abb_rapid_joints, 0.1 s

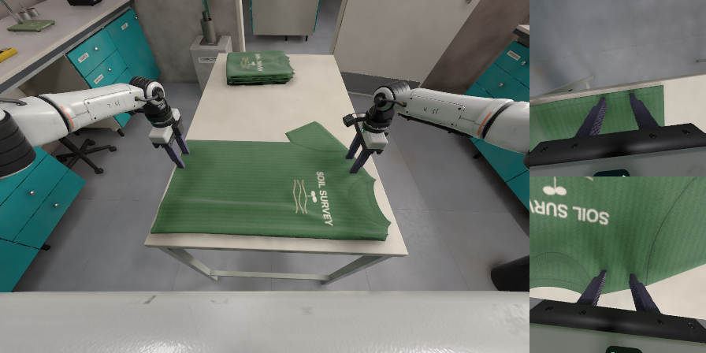R joints 82 36 -103 61 -87 71 -64, 573 -312 814, 0 0 -100, 100 -4 0, 54. L joints 81 30 -103 51 -85 72 -71, 597 296 815, 0 0 -100, 100 -4 0, 54. Torso joints 387. Base. Head 0 55. Camera 141 0 1345, 58 0 -82, 0 -100 0
T_ROB_R: MoveAbsJ [81.7,36.5,-103.1,60.5,-87.0,71.2,-63.7], vmax, fine, tool0;
T_ROB_R: g_MoveTo 54.4;
T_ROB_L: MoveAbsJ [81.3,30.2,-103.0,51.1,-84.7,71.7,-71.2], vmax, fine, tool0;
T_ROB_L: g_MoveTo 54.4;
Set_torso [386.9];
Set_base [0.0,0.0,0.0];
Set_head [-0.1,54.9];

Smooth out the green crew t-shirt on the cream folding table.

T_ROB_R: MoveAbsJ [81.4,36.4,-103.2,60.5,-87.1,70.8,-63.6], vmax, fine, tool0;
T_ROB_R: g_MoveTo 51.4;
T_ROB_L: MoveAbsJ [81.0,30.3,-103.1,51.2,-84.8,71.3,-71.1], vmax, fine, tool0;
T_ROB_L: g_MoveTo 51.4;
Set_base [0.1,0.0,0.0];
